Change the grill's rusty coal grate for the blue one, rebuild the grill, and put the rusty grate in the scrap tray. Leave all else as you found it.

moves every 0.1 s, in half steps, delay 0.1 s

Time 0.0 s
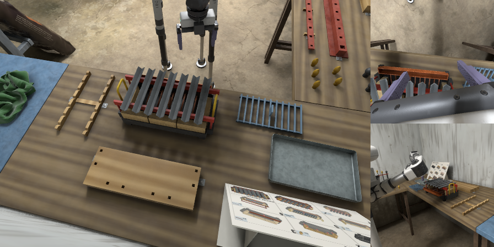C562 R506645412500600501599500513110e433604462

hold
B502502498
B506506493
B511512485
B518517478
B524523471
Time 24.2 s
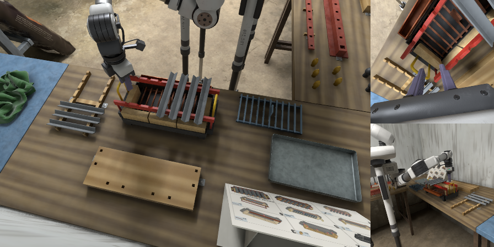C562 R450652372500600500573500432034e432605459

R609502503500444500500
R607502503502446498500
R600506503502450498500e499500462
R580520503500460498500
R556534503500472500500
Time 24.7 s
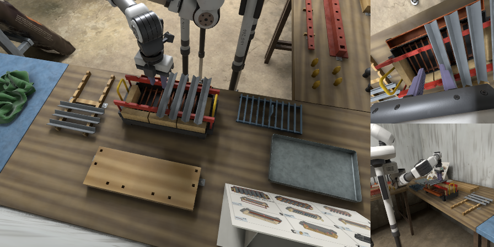C562 R476653372500600500596499472034e432606450

R529540502500486500500
R512538500
R502528500
R500516500
R500506498
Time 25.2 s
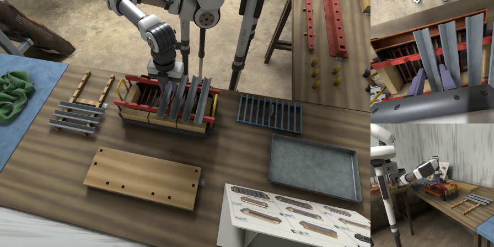C562 R480662373500600500598499479034e431609448

hold
hold
hold
R500500500500500500485
hold
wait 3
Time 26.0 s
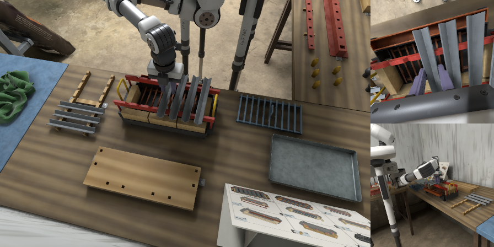C562 R480662372500600500598500478028e431610448

hold
R500492500
R500478502
R492462502500504500500
R480446502500512500500
R454450505500526500500
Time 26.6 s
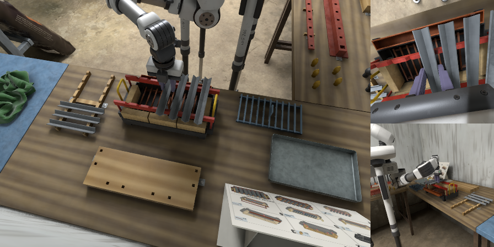C562 R480658373501600500597499477028e431608448

R426468506500544500500e505482546
R400486508500556500500e505488556
R380496509500562500500e505494556
R370500511500564500500e504498550
R366498512500566502500e505496538
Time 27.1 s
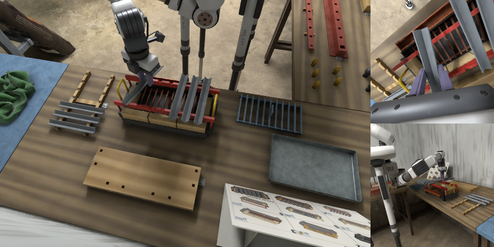C562 R454651375501600500576499436028e433604463

R366498512500566502500e505496526
R366500512500566502500e503498516
R365510510500564502500e499502506
R365528510500564502500e495512497
R373554509498564502500e490524492
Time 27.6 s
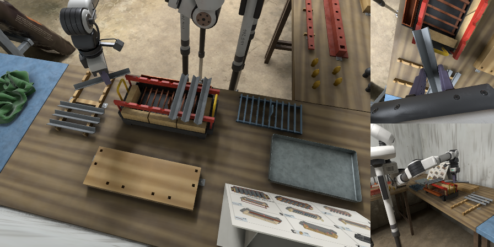C562 R419652378501600500526500403028e433605466

R385578508498562502500
R409592506500550502500
R440594504500536502500
R467586500500520502500
R487574498
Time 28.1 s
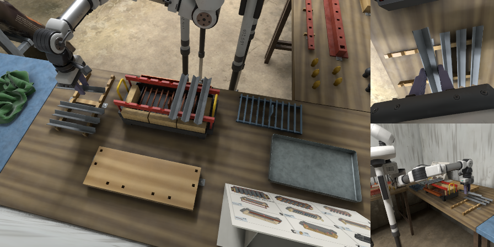C562 R395674380501600500480500402028e429616463

R498560498
R502548500500500500500
R502534500
R500522498
R500510498
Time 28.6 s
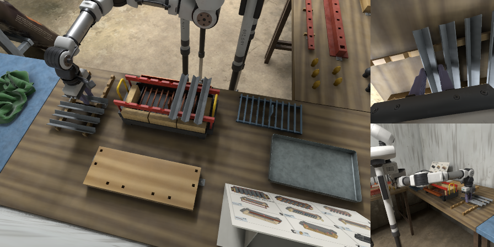C562 R394687380501600500479500402028e428622463

hold
hold
R500500500500500500510
R500500500500500500506
hold
hold
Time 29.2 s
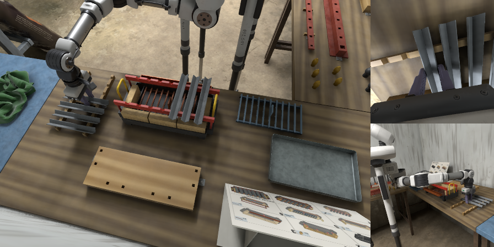C562 R394688380500600500479500402038e428622463

R500494500
R500480500
R510458500500496500500
R526434499500490500500
R550416496500480500500
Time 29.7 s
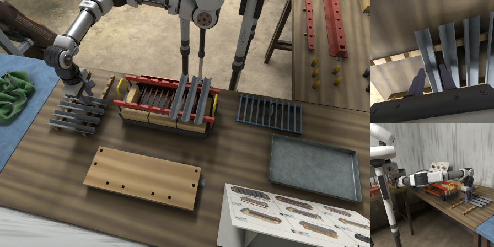C562 R395682380500600500481500402034e429618464

R574408494500470500500
R592408490500462500500
R600410489500454498500
R604424490500450498500
R604444492502450500500
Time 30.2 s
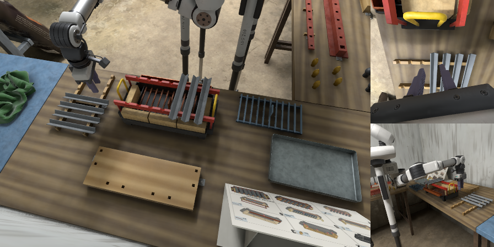C562 R417658377500600499514499401034e433606466

R604466490502450500500
R604486488500448498500
R602498490500448498500e499498486
R604502490502450498500e498496478
R604500490500450500500
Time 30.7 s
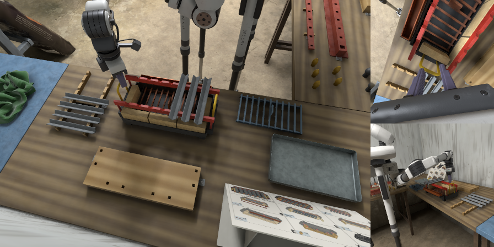C562 R445652375500600500558500418034e433603463

R602502490500450500500
R602502490500450498500
R604500488500450498500
R602500488500452500500
R600502491500454500500e506494440
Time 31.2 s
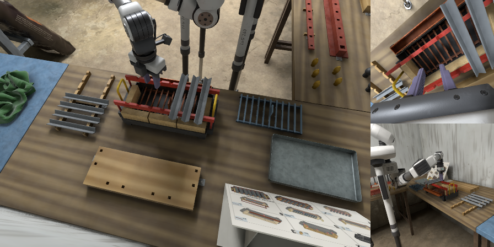C562 R472652372500600499588500453034e433604451

R588512491502462498500e507496444
R570528492502472498500
R544538495500482500500
R520540498
R506532499
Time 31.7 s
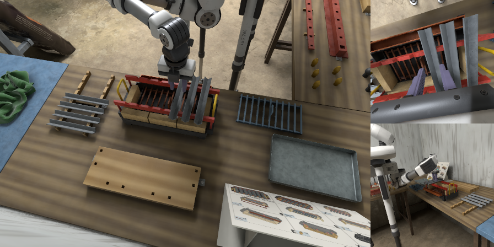C562 R491658370500600500598500479034e433605439

R500522500500500498500
R500510500
hold
hold
R500500500500500500485
hold
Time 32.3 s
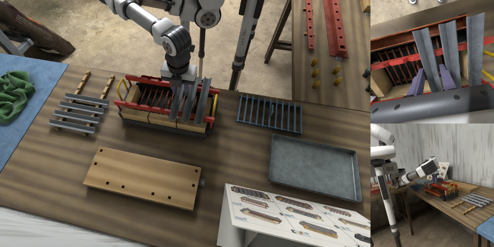C562 R491662370501600500598499479034e433607439

hold
hold
R500498500
R500486500
R496470501500502500500
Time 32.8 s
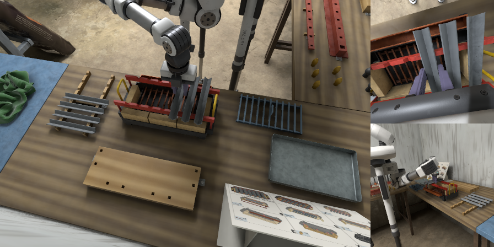C562 R491661370501600500598499479028e433607440

R482452503500508500500
R463444507500516500500
R436458515500526500500
R412480519500536500500e495496570
R400494522500546500500e499496576
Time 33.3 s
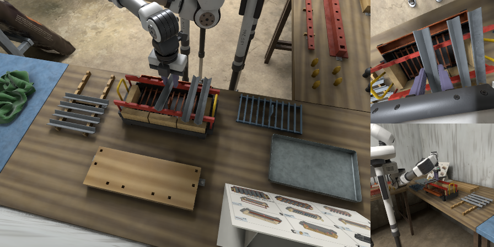C562 R481651372501600500594499465028e433604446

R396498522500552502500
R394498523500554502500
R392500523500552500500
R394500523500552500500
R394498523500552502500
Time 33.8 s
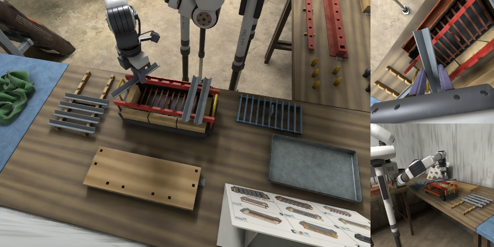C562 R450651379501600500563499422028e433605467

R394498523500554502500e509492535
R394502523500554500500e510490529
R394518523500552500500e504502522
R394538523500552502500
R394562523500552502500
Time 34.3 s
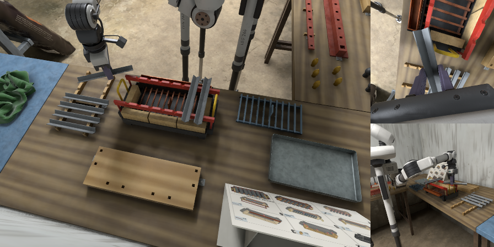C562 R424653385501600500523500403028e435604473

R396582522498552502500
R402592519498544502500
R414590517500536502500
R441582512500524502500
R467570507500514500500
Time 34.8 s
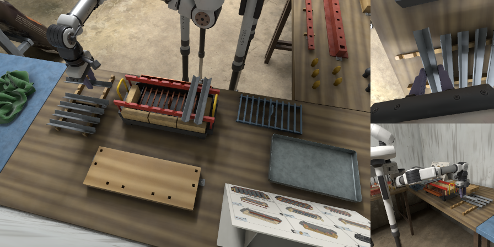C562 R398677391501600500481500402028e431616474

R488556500
R498544498
R502528498
R500516500
hold
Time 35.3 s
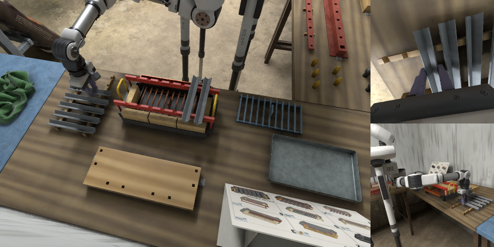C562 R396688391500600500479500402028e430621474

R502504500
hold
hold
R500500500500500500500
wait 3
R500500500500500500510
R500500500500500500506
hold
hold
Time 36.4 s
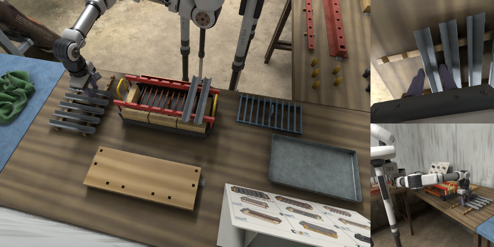C562 R396688391500600500479500402038e430621474

hold
hold
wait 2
R500496500
R502484500
R508466498
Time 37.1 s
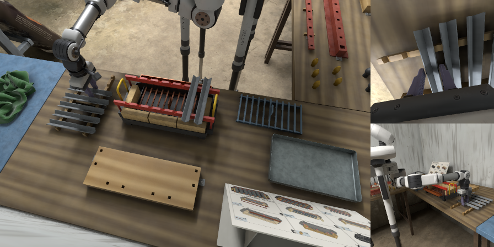C562 R396688391500600500479500402034e430621474

R524440495500494498500
R545420491500486498500
R570412484500476500500
R588410481500468500500
R596412479500462500500
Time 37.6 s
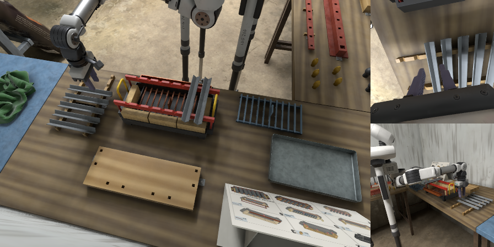C562 R408669388500600500492500400034e433610475

R598420479500456500500
R600440478500454498500
R600462478502454498500
R600484478502454500500
R600496478500454500500
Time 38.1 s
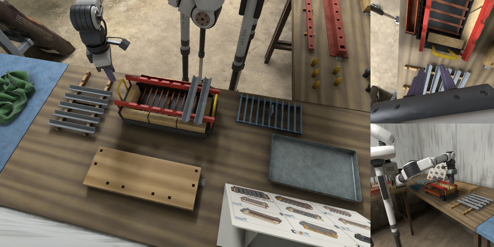C562 R434652383500600500532500405034e434604471

R600500478500454498500
R598500479500454498500e496496460
R598502479500454498500e497494456
R600500478500454500500
R600500478500454500500
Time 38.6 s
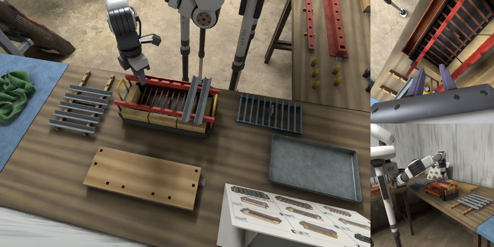C562 R460652377500600500569500427034e433603461

R600500478500454498500
R598500479500456498500
R597502477500456500500
R597502477500460500500
R592508480500466498500e508516415
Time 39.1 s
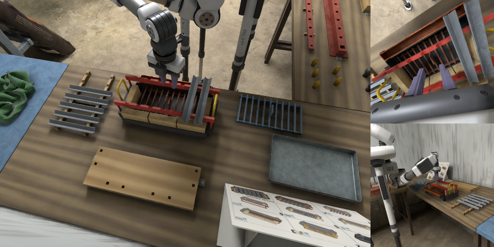C562 R484652372500600500591500458034e434603446

R575522485500474498500e503532424
R551536488500484500500e503528444
R527540493500492500500
R510534498
R502524500
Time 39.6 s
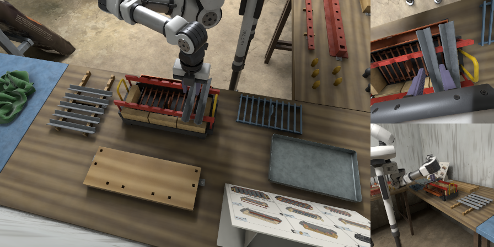C562 R501659368500600500598500478034e435608428

R500514500
R500506500
hold
hold
R500500500500500500485
hold
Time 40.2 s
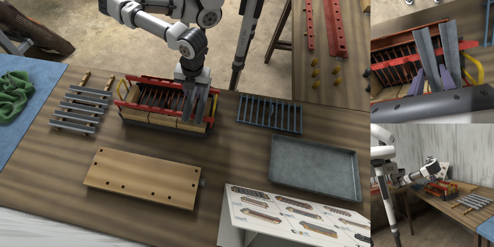C562 R502662368500600500598500478034e435609428

hold
hold
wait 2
R500498500
R500488500
R498474500
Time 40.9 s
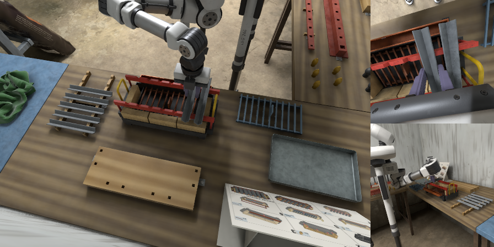C562 R502662368500600500598500478028e435609428

R487456505500504500500
R469442510500510500500
R445454519500520500500
R420476526500528500500
R404492531500538500500e483506591
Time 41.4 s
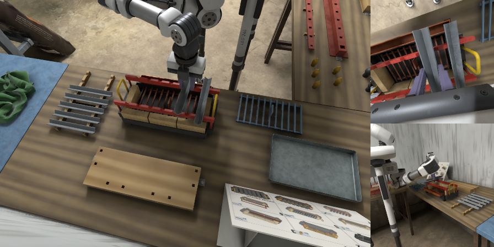C562 R493651371500600500595500468028e433607440

R401498534500544500500e488504596
R399500534500546500500e495504591
R398500532500548500500
R398498532500548500500
R398498532500548502500
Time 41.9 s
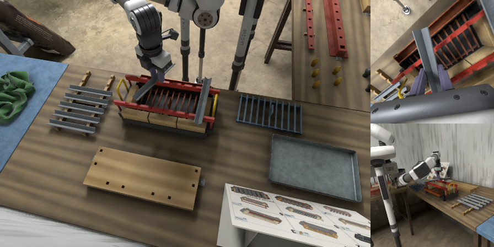C562 R466651379501600500574499432028e431609463

R399498534502546502500
R401500534502546500500
R400500532500548500500e512496551
R398502532498548502500
R399516534500548502500
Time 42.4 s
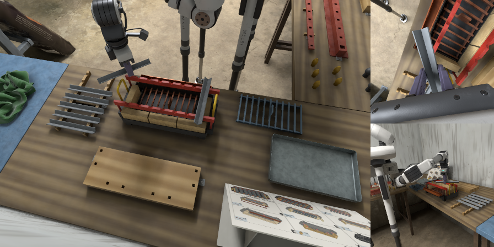C562 R439651388501600500538499407028e434609478

R400536532500546500500
R398560532500546500500
R398580532500546502500
R402588531500542502500
R410590530500534502500
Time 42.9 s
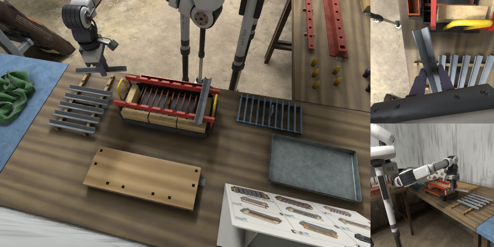C562 R412666397501600500495500400028e433618484

R431582522500524502500
R456570513500514502500
R478556504500506502500
R494544501500502500500
R500528498
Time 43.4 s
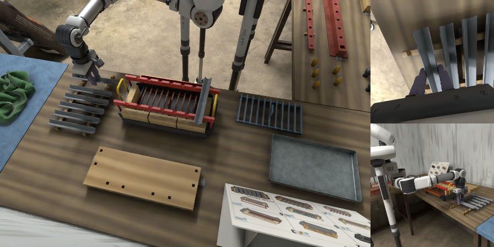C562 R398685402501600500479500402028e432626485

R502518500
R502508500
hold
hold
R500500500500500500510
R500500500500500500506
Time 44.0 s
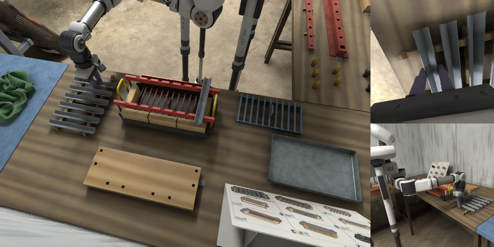C562 R399688401501600500479500402028e432628485

hold
hold
R500494500
R500480500
R506458499500498500500
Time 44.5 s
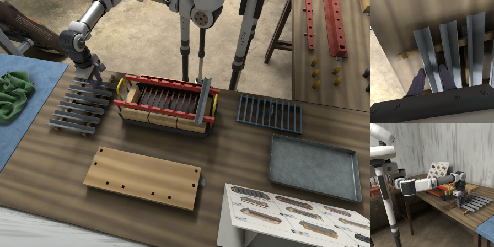C562 R399686402501600500479500402034e432627485

R521430494500494500500
R544410485500488500500
R571402478500480500500
R592406470500470500500
R604420467500462500500
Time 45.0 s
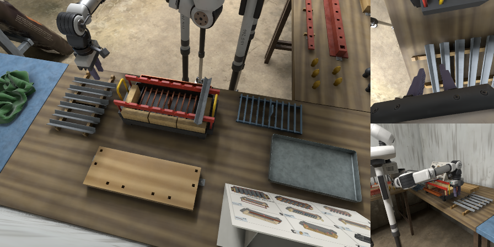C562 R413664397500600500494500400034e434615484

R608442467500456498500
R608468467500454498500
R605488465500454498500
R607498465502454500500
R607502465502454500500
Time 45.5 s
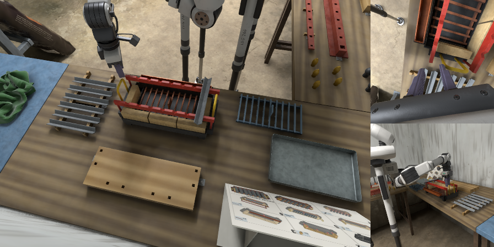C562 R441655388500600500535500406034e433611477

R607502465500454498500
R606502467500454498500e491494445
R606500467500454498500e495488434
R608500467500454498500
R607500465500454500500
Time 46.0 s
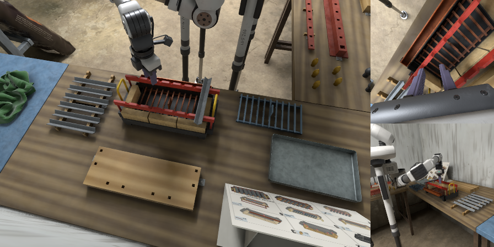C562 R467656380500600500567500426034e431609464

R607500465500454500500
R606500467500454498500
R606500467500456498500
R606500467500460500500
R600502468500464500500e532484404
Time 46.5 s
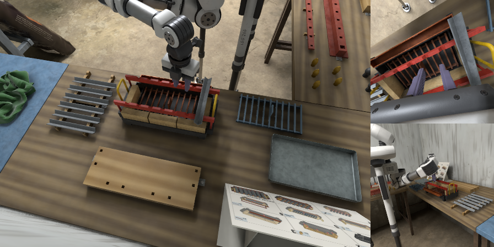C562 R498656370500600501593500463034e434607433

R584504473500472498500
R563512479498482498500
R535524489498490498500
R513530495
R502526500500500500500
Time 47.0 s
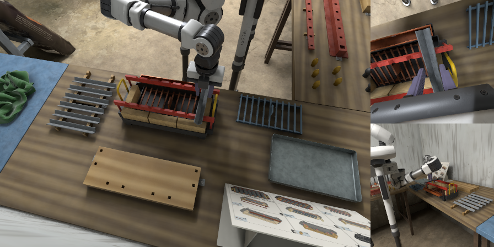C562 R512660366501600500598499479034e439606419

R500516500
hold
hold
hold
R500500500500500500485
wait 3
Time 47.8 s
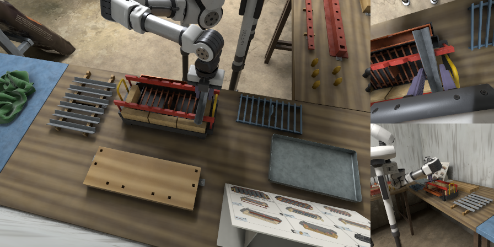C562 R512662366500600500598500478034e439607419

hold
hold
R500494500
R500482500
R494466503500502500500
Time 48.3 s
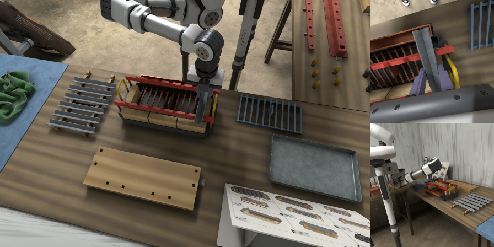C562 R512661366500600500598500478028e439607419

R479448508500506500500
R458444516500512500500
R434464527500520500500
R417484535500526500500e471504589
R408496539500534500500e471508601
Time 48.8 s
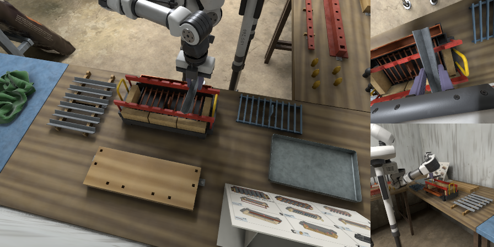C562 R501651370500600500595500467028e437604428

R404498541500540500500e477510602
R402500542500542500500e484512603
R402500542500542500500e493512597
R402498540502542502500e498508592
R402498540500544502500
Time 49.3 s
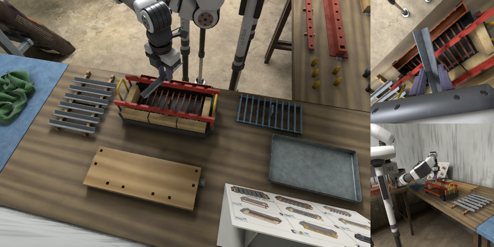C562 R473651382501600500574499432028e431608460

R402500542500544500500
R402500542500542500500
R404498539500542500500
R404498539500542502500
R404500541500542502500e517500556
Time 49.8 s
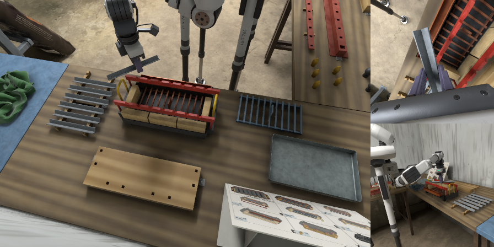C562 R447651393501600500541499409028e434612480

R404510541500542502500e516504550
R402528540500544502500e512514542
R402552540500544500500e510522539
R402572540500542500500e505534536
R404586539500538500500
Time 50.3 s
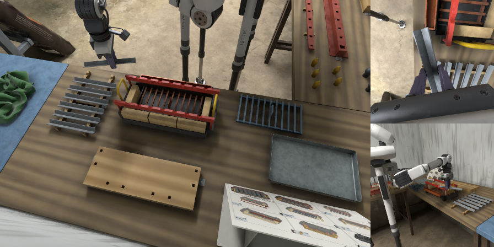C562 R421661404501600500502500400028e437616491

R406590539500534502500
R415586535500528502500
R436574527498520502500
R458562516498512502500
R481548506
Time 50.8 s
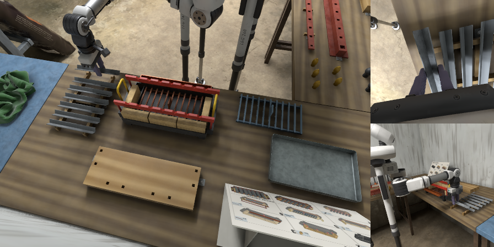C562 R402682412500600499479499402028e437627496

R494536499
R500522498
R502512498
R502504500500500500500
hold
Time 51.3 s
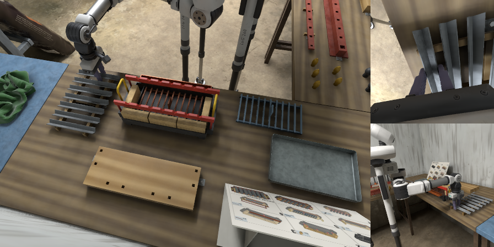C562 R401688412500600499479499402028e436630496

hold
R500500500500500500510
R500500500500500500506
hold
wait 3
R500496500
